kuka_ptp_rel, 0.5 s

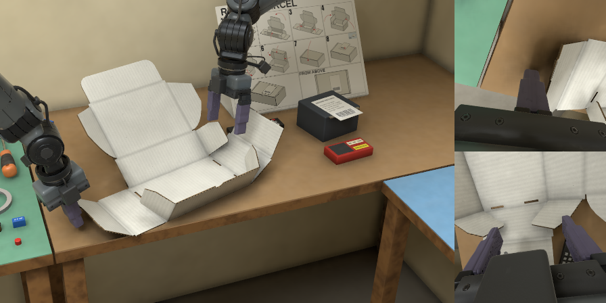R joints 19 45 -73 104 -52 -40 35, 220 -155 105, -8 18 -98, 99 -5 -9, 93. L joints 31 54 -101 92 -21 -19 -74, 212 269 31, -1 -23 -97, -5 -97 23, 0. Torso joints 686. Base. Camera -847 821 917, 63 -58 -53, -67 -74 2

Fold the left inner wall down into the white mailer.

R: PTP_REL {A1 -1.80, A2 0.39, A3 -1.04, A4 0.50, A5 2.42, A6 -0.89, A7 -1.47}
L: PTP_REL {A1 -0.05, A2 0.14, A3 -0.04, A4 0.11, A5 0.06, A6 -0.01, A7 -0.04}
L: GRIP(0.1)
